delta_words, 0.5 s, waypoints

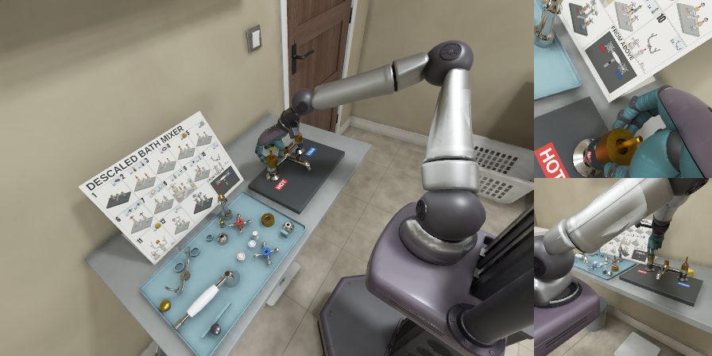R -33 575 670, 1 100 0, -100 1 10, 33, tips 14 22 124, 25 69 125, 6 71 125, -10 43 56, -22 42 51. Base. Camera 1504, -6 71 71, 100 9 0

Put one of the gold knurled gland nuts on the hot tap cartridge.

R near 1 cw 52 tipleft 1 close 15t504528492i497487497m500486496r500500500l500500500 B500500500
